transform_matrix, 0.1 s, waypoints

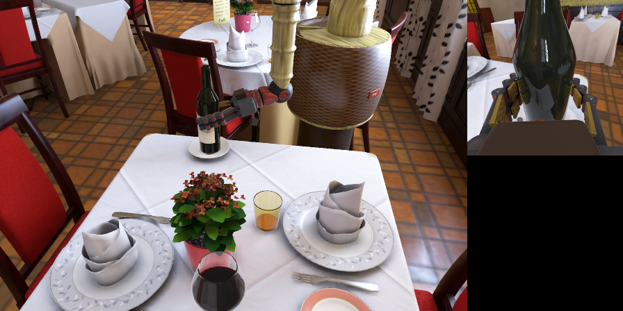R -12 -631 137, -38 -89 -25, -92 40 0, 69. Camera 894 -1134 712, -67 47 -58, 58 82 -1
matrix: -0.104 -0.918 -0.383 -0.012 -0.232 0.397 -0.888 -0.631 0.967 -0.003 -0.254 0.137; gripper: 0.069

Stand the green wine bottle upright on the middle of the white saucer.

matrix: -0.106 -0.923 -0.369 -0.013 -0.245 0.384 -0.890 -0.631 0.964 -0.004 -0.267 0.130; gripper: 0.059
